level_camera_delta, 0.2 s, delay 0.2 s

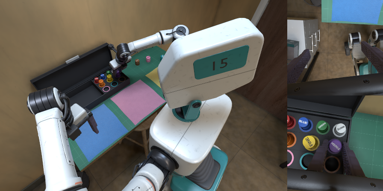R -187 792 811, -28 91 31, 74 0 67, 34. L -231 579 233, 0 100 0, 60 0 80, 128. Base. Camera 1646, -1 79 61, 100 2 0

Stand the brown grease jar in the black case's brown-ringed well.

R508465511500500500512 B500500500
